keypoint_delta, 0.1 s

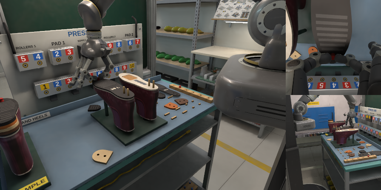R -205 277 764, -4 100 -3, -76 -5 -64, 6, tips 0 -17 157, 30 97 176, 0 13 159, -30 103 174. Base. Camera 479, -1 42 91, 100 2 0

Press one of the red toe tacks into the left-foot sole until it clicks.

R500502500495499496505500504t500511493i500500500m500480488r500505496 B500500500
